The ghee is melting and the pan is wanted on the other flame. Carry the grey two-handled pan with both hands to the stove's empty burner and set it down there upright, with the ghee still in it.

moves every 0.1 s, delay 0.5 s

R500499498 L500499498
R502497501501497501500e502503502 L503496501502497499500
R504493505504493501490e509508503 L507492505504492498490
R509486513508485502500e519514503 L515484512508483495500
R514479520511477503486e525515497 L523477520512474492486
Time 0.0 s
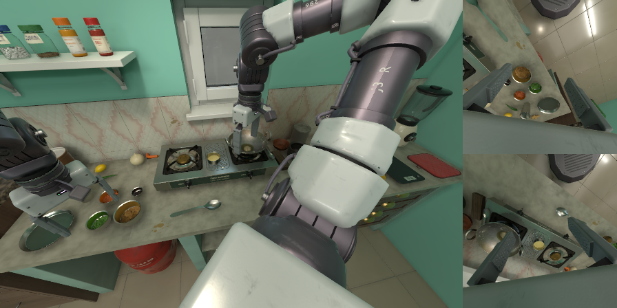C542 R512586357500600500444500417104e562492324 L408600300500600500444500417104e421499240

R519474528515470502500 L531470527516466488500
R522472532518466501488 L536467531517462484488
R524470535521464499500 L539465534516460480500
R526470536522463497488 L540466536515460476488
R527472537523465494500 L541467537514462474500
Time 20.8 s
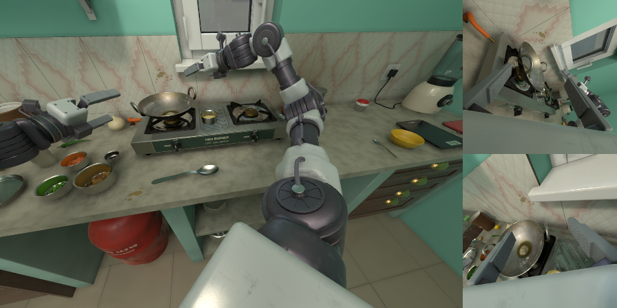C543 R466545420429540558568518571104e556556359 L408554365529511595564424489104e389554233

hold
hold
hold
hold
hold
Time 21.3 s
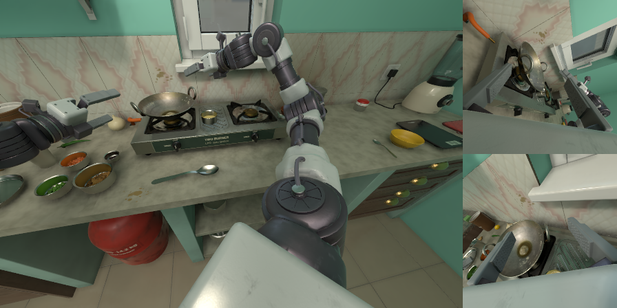C543 R466545420429540558568518571104e556556359 L408554365529511595564424489104e389553233

hold
hold
hold
hold
hold
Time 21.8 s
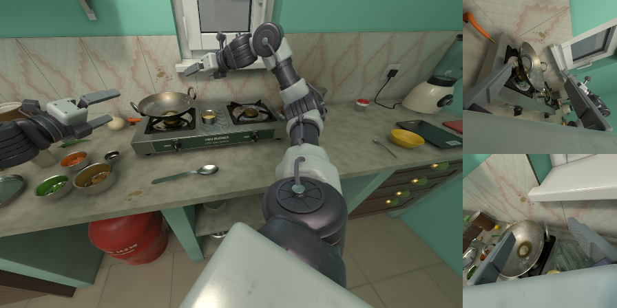C543 R466545420429540558568518571104e556556359 L408554365529511595564424489104e389553233

done
